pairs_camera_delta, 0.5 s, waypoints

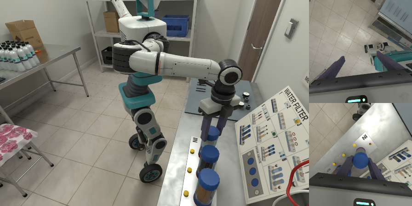R 216 120 615, 2 81 59, 92 -24 30, 57. L -10 -582 1223, 3 80 59, 36 55 -76, 128. Base. Camera 633, -3 -80 -59

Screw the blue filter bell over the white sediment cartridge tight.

R: position x=+2 y=-2 z=+2 rotation rx=+1.1 ry=+49.6 rz=+36.2 grip=-10 | L: position x=+0 y=+0 z=+0 | base forward=+0 left=+0 turn_left=+0.0
